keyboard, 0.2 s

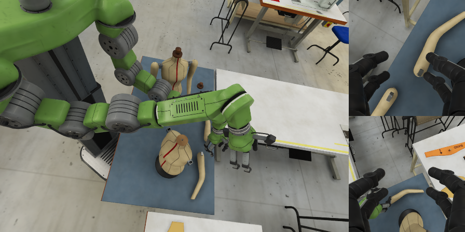R 331 538 153, 51 80 -32, -49 -4 -87, 66, tips 19 -41 146, 18 41 146, -18 40 146, -18 -41 147. L 366 876 280, 21 90 -37, -92 5 -40, 58, tips 18 37 147, 18 -37 147, -18 -37 146, -18 37 147. Base. Camera 1049, 13 87 47, 99 -15 0

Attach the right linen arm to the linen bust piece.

L> a18 f36 s23 k1 e8 j1
